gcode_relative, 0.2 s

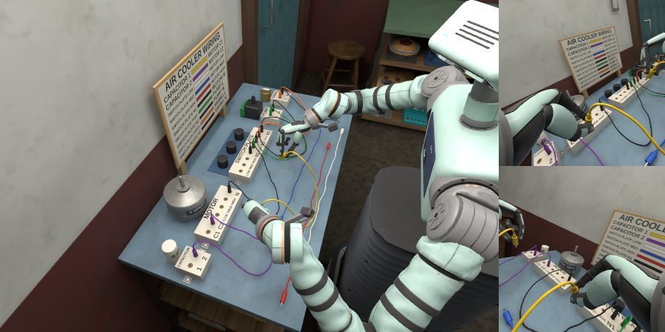R 487 17 939, 10 52 -85, 94 24 26, 3, tips 9 26 105, 14 44 106, 6 37 55. L 488 243 938, 10 -51 -85, -94 24 -25, 1, tips 14 -31 104, 13 -51 106, 6 -38 55. Base. Camera 344 648 1581, 25 -63 -74, -93 -36 -2

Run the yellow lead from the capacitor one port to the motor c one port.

T1 G91 G1 X0.0 Y1.5 Z0.0 A0.0 B0.0 C0.0 S0.0
T2 G91 G1 X0.0 Y1.5 Z-0.4 A-0.2 B0.0 C0.0 S0.0
M100 (base) 5.3 56.1 0.1
